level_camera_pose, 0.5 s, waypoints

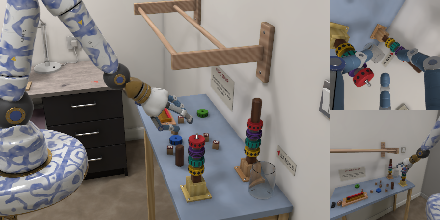R 44 577 1043, 73 66 19, 63 -75 18, 47, tips 0 -31 147, 27 16 147, -27 16 147. Base. Camera 799, -1 46 89, 100 1 0
R511644511573566519563425518047t500500500i500500500m500500500 B500500500

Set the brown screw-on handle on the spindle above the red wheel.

R511657524566571524534443575047
